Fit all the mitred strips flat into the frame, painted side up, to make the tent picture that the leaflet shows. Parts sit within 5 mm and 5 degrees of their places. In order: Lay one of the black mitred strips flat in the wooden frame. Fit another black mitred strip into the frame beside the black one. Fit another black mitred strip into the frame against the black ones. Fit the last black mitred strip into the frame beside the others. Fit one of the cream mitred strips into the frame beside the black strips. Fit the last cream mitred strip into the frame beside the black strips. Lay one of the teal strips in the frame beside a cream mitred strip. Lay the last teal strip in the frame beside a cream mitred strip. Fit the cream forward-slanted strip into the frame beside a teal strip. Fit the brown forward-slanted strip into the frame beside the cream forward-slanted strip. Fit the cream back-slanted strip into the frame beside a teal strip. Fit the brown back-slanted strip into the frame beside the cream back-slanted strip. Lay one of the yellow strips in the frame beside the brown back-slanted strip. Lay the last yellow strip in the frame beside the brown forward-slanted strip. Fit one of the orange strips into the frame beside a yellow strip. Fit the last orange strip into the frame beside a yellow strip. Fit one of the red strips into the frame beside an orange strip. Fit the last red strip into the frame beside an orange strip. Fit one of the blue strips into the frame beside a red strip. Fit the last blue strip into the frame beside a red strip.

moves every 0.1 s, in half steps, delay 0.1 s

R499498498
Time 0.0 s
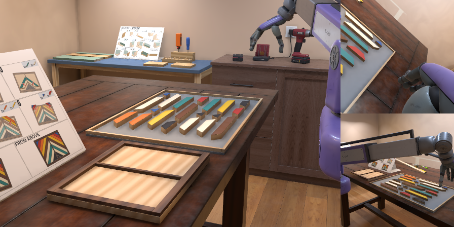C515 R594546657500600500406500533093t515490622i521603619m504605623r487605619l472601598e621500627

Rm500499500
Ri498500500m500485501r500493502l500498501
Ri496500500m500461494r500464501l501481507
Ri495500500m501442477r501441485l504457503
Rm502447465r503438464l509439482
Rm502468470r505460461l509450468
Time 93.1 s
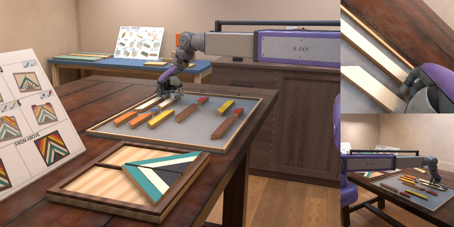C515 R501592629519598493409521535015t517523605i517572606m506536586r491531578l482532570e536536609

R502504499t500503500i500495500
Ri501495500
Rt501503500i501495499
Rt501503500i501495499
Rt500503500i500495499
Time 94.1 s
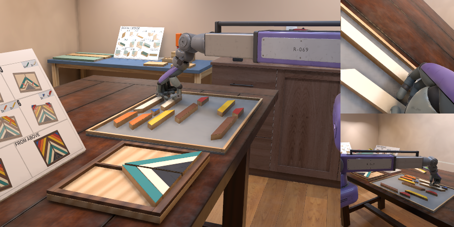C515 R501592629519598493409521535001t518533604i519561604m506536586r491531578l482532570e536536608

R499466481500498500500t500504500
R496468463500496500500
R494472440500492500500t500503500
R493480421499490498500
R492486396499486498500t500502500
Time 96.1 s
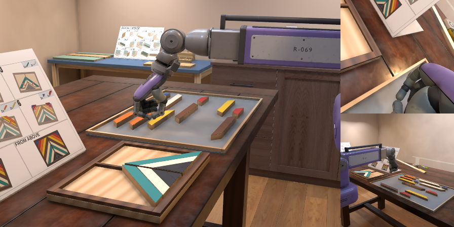C515 R489583527525597503403525493000t518542604i519557603m506536587r492531578l482532570e528527528

R486498370497484499500t500497500i500499500
R488498370497484499500t500501498i500497498m500500498r500500498l501500499
R487498372499484498500t501505496i501494496m500498496r500499496l501499496
R488498370499484498500t501507495i501493495m500498496l502499496
R486498370497484499500t501505497i501496497m500498496r500499496l502499496
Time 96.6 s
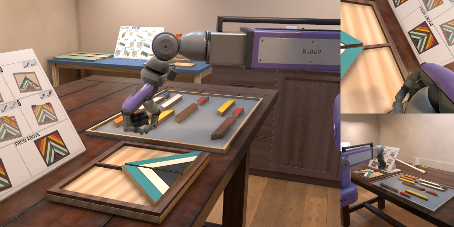C515 R486583497526596506406526480000t517541603i520554602m506536586r492531578l482532570e523527502

R487498372497484499500t500501500i500499500m500498496r500499496l502500496
R486500370497484499500t500500501i500500501m500498496r500499496l501499496
R487502372497484499500t500499500m500499496r500499496l500500498
R491506388498486501500t500501499i500500499r500499496
R492508407498488501500i500499499m500501498r500500497
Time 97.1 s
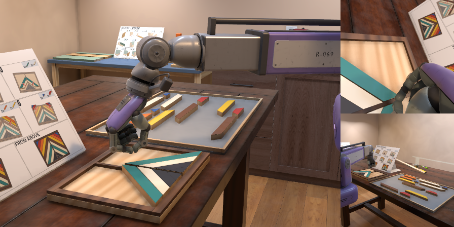C515 R481583461526596510410528466000t517541604i520553603m506533579r492530572l483530563e516527477

R494508429498490501500
R496506450m500501500r500500499
R499504475500496500500l500501502
hold
hold
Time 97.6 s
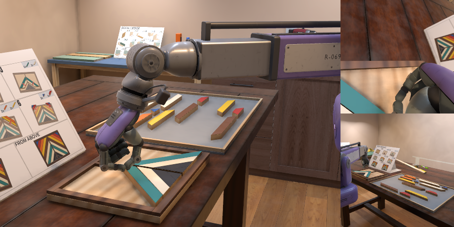C515 R480585445525596512413528459000t517541603i520553602m506534578r492529570l483531562e513529463

Rl501500501
hold
R502494512498502501500t500500501i500501500m500500501r499500500l501500501
R504488526498504501500t500492503i499510502m500501503r499501503l500500503
R506486549500506500500t499483503i497519503m500502505l500500505
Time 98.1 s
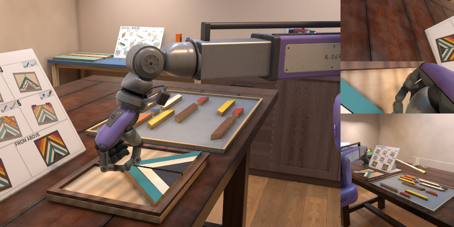C515 R480585445525596512413528459000t517541603i520554602m506534578r492529570l483531563e513529463

R510486569500508500500t499481501m500503505r500501503l500500505
R513490594500512500500t499485500i498515501m500501503r500501503l500500504
R514494615501514502500m500501503r500501503l500501502
R516496629501516502500r500501503l500501502
R517496633501516502500m500500503
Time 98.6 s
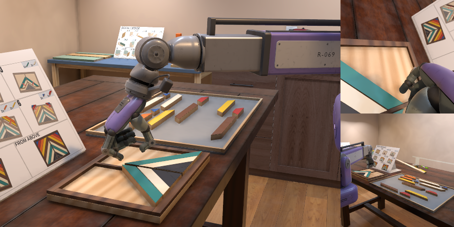C515 R482583464526596509410527466020t516521606i517576605m507536584r491531576l482531568e517527479

R517498633501516502500l500501502
R517498633501516502500
R517498631500514500500
R517498631500516500500
R515500633503516501500
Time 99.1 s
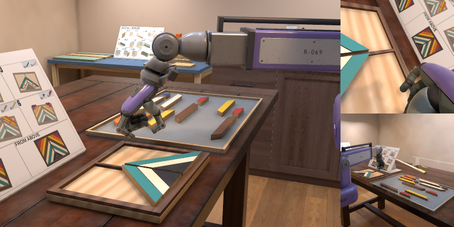C515 R486582493525597505406526478022t516520606i517577605m507536587r492532578l481532570e524527505

R517500633503516501500
R517498631503516501500
R517498631501516502500
R517498631503516501500
R517498633503516501500
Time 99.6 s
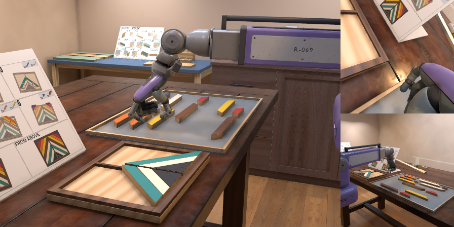C515 R490582529525597501403525492022t516520606i517577605m507536587r492532578l481532570e529527530

R517498633503516501500
R517498633501516502500
R517498633503516501500
R517498631503516501500
R515498632503516501500
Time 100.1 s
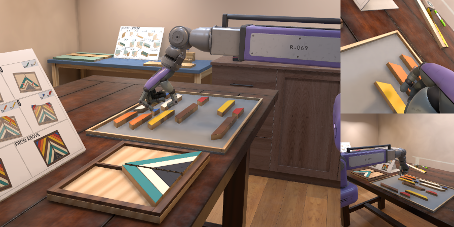C515 R495582562523597498403523506022t516520606i517577605m507536587r492532578l481532570e533527555

R515500633503516501500
R517500631503516501500
R517498633503516501500
R517500631503516501500
R517504631503516503500
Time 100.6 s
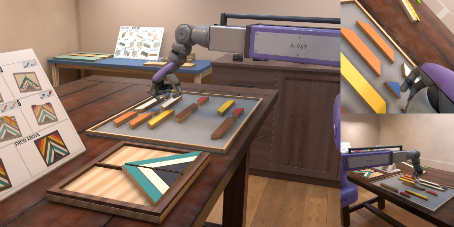C515 R499583595522597495404522519022t516520606i517577605m507536587r492532578l481532570e536528581

R515512621503514503500
R513518606501512502500
R510520582501510502500
R508520559503508501500
R506514538
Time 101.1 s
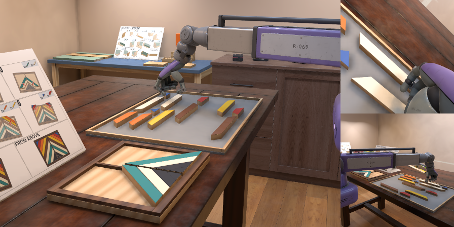C515 R502586623520598493407521530022t516520606i517577605m507536587r492532578l481532570e538531604

R503506518502502499500
hold
hold
hold
hold
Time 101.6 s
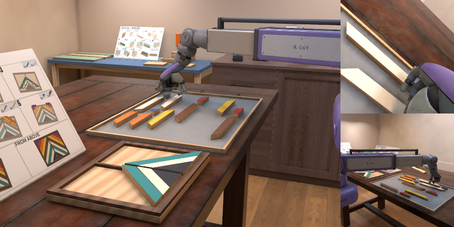C515 R503588628520598493408521533022t516520606i517577605m507536587r492532578l481532570e538533608

R501498497
R500498496
hold
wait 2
R500506500t501503499i500497500
R501516502t501504498i500495500
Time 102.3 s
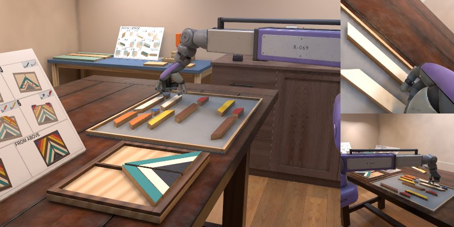C515 R503588627520598494408521533022t516520606i517577605m507536587r492532578l481532570e538532607

R501522502
R501522502t501504499i501495500
R500516500t501504500i501495500
R500510500t500504500
R502504499t500503500i500495500
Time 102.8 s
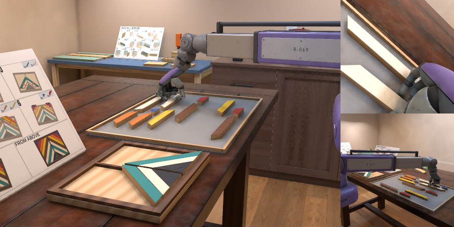C515 R503593628520598494408521533013t517525604i517570605m507536587r492532578l481532570e537537608

Rt500502500i500495500
Rt500502500i500495500
Rt500502500i501495499
Rt500501500i500499500
Rt500502499i501497498m500500499r500499499l501500499
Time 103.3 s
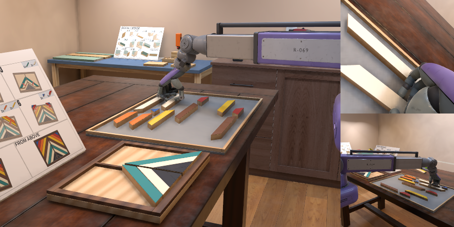C515 R503594628520598494408521533007t517528604i518564605m507536587r492532578l481532570e537537608

R502490499t500505497i501494497m500498496r500499496l502499497
R502480499t501507496i502492495l502499496
R502472499i501492496m500498496r500499496l502499496
R501468497t500508496i501491496m500498496r500499496l502499496
R500466483500498500500m500498496r500499496l501499496
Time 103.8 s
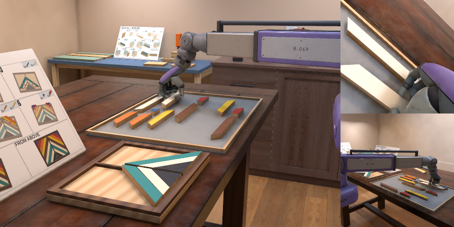C515 R503591628520598494408521533005t518529604i519563604m507534583r492531575l483531567e538535608

R496464463500496500500m500499496r500499496l501499496
R493468438500492500500t500509495m500499496r500499496l501500496
R490476420500490500500m500499496r500499496
R490486397497488499500m500499496r500499496l500500498
R488492380497486499500i501492497m500499496r500499496l500500498
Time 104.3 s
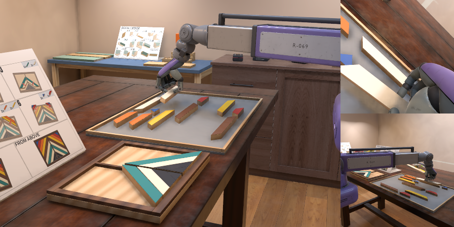C515 R501583617520598495406521528003t518529605i518563604m507532577r492529570l484530560e537528598

R486496370499484498500
R485498368499484498500m500500497r500500496l500501499
R485498368497484499500
R486498370497484499500
R486498370497484499500t500509494m500501498r500500497l501500500
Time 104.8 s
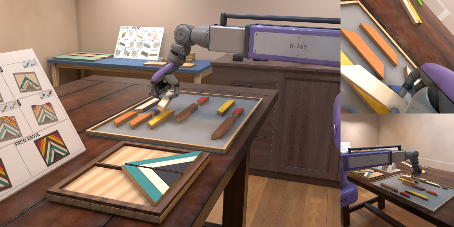C515 R497583585522597497404522516003t518530605i518563605m507531572r492528566l483531557e535528573

R486498370497484499500
R485498368497484499500
R486498370499484498500
R486498370499484498500
R486498370497484499500
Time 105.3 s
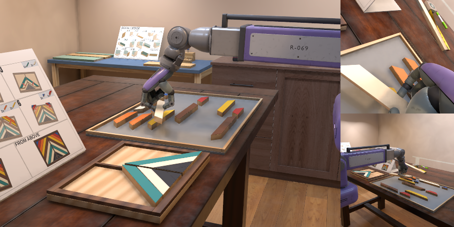C515 R493582553524597500403524502003t518530605i518563605m507532570r492528564l483531557e532527547

R486498370497484499500
R486498370497484499500
R486498370497484499500
R485500368497484499500
R486500370497484499500
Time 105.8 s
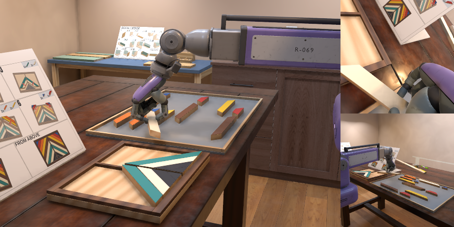C515 R489582520525597504404525489003t518530605i518563605m507532570r492528564l483531557e528527522

R487498372497484499500
R486498370499484498500
R486498370499484498500
R486498370497484499500t500509493i501493497
R486498370497484499500
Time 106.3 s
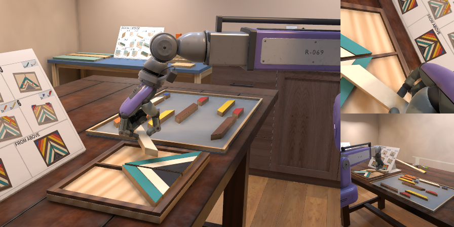C515 R485582487526596508407527475003t518530605i518563605m507532570r492528564l483531557e522527497

R486500370497484499500
R486502375497484499500
R487506389498486501500
R490508407500488500500
R492508430498492501500
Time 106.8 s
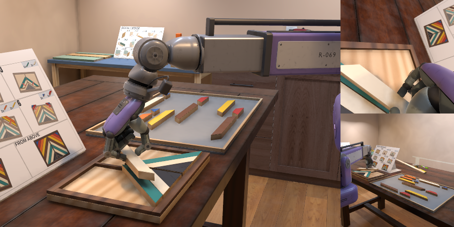C515 R481583456526596511411528463003t518530605i518564605m507532570r492528564l483531557e515527472

R494506451497494499500
R499504475
hold
hold
hold
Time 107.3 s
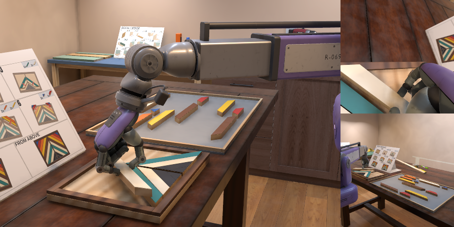C515 R479585444526596512414529459003t518530605i518564605m507532570r492528564l483531557e513529463

R501498502
hold
hold
R501498504
hold
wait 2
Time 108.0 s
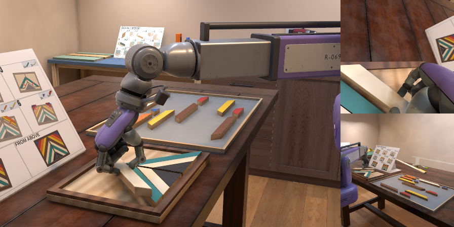C515 R479585445526596511413528459003t518530605i518564605m507532570r492528564l483531557e513529463

R501508502501500504500
R503516501503500507500
R504520500
R506516500
R508508499500504500500
R512502498500506500500
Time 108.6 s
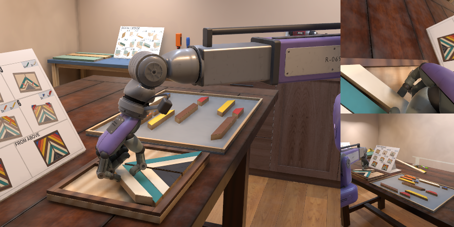C515 R480589444523596513413526459003t518530605i518564605m507532570r492528564l483531557e514532462

R514500499500506500500
R513502499500504500500
hold
R504500500
hold
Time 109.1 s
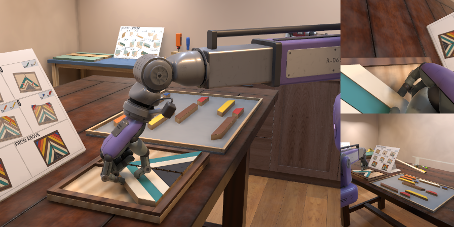C515 R482590444524596512411526463003t518530604i518564605m507532570r492528564l483531557e517533461

hold
Rt500506496i501494498
Rt500502499i500498500r500500499l500501500
Rt500499500i500501500r500500501l501500500
R503494503r499500500l500500501
R503488503t500498500i500501500r499500500l500499500
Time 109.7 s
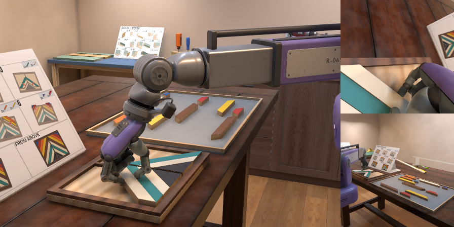C515 R482590444524596512411527463004t518530604i518566605m507532570r493528565l483531556e517533461

R503480501t500498500r500500499
R503474501t500496500i500502500
R501470504t499494500i499507500m500501505r500500503l501500503
R504474520500504500500t499492501i499509500m500502509l500501508
R506480538500506500500i499508500m500502509r499502509l500501507
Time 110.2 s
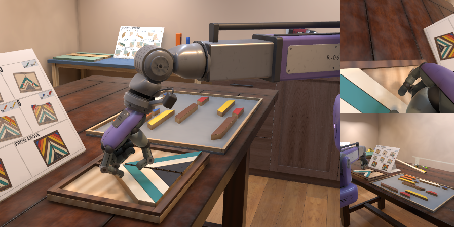C515 R482586444524596512411526463010t517526604i518569606m507533571r492528565l483530556e517529462

R509486563500510500500m499503509r499501506l499502510
R512490586499512503500t500498501m499502507
R515494610499516503500m500502507r500501503l500501506
R520496628501518502500r500501503
R521498636500520500500l500501502
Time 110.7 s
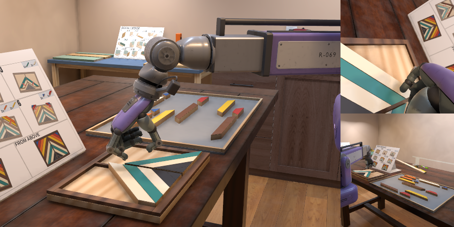C515 R485583464524597508407525472022t517519606i517577606m506536585r492530575l482532568e522527476

R523498637500520500500m500500501r500501502l500501502
R523498637501520502500
R525498636501520502500
R526498638501520502500
R528498639503520501500
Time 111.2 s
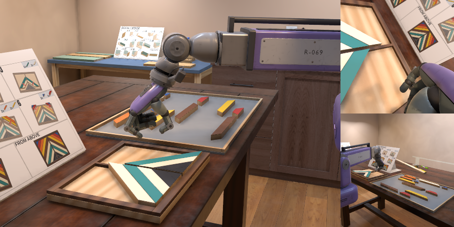C515 R491582498524597503404524488022t517519606i517577606m507536587r492531578l482532570e530527502

R529498637503518501500
R529498637500520500500
R532500638500520500500
R532500638503520501500
R534500637503520501500
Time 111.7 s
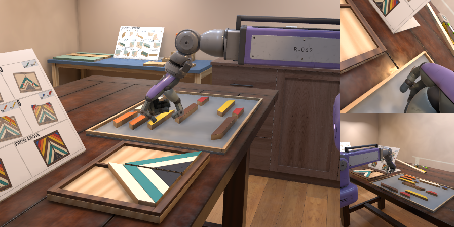C515 R499582531523597499403523505022t517519606i517577606m507536587r492531578l482532570e538528527

R534498637503520501500
R536498636503520501500
R537498634503520501500
R539504633501520502500
R538508631503520501500
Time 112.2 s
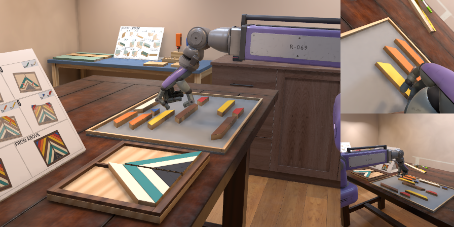C515 R508582565521598495405521522022t517519606i517577606m507536587r492531578l482532570e546528551

R536514619502518499500
R530520600502514499500
R523522575502510499500
R517518554503508501500
R509510529
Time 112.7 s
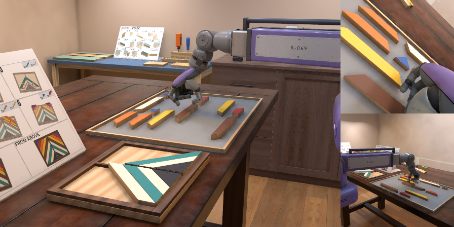C515 R515586588520598493408521533022t517519606i517577606m507536587r492531578l482532570e552531571

hold
hold
hold
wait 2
R501500497
hold
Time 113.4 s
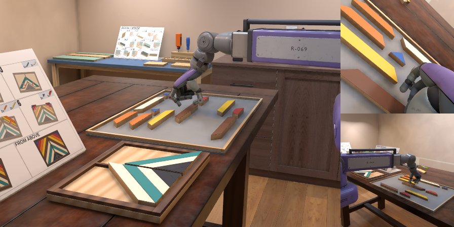C515 R516588592519598493409520535022t517519606i517577606m507536587r492531578l482532570e553532574

hold
hold
R501506502t500503499i500496500
R501516502t500504498i500495500
R501522502500502500500t500504498i500495500
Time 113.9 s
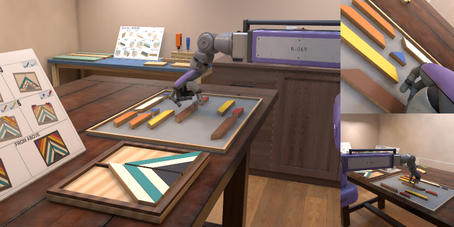C515 R516589592519598493409520535020t517520606i517575606m507536587r492531578l482532570e553533573

R501520502t501504499i501495500
R501516502t501504500i501495500
R501512502t501504500i501495500
Rt500503500i500495499
Rt500502500i501495499
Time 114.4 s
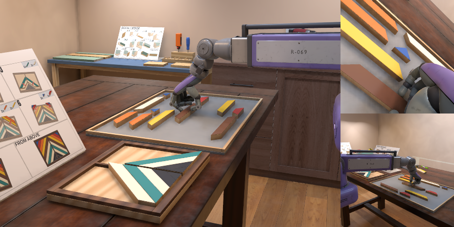C515 R516593592519598493409520536010t518526604i518567606m507536587r492531578l482532570e553537574

Rt500503500i501495499
Rt500503500i501495499
Rt500499499i500499499
R502498499t500502498i500497498m500500499r500500498l501500499
R502490499t501506497i501494497m500498496r500499496l501499496
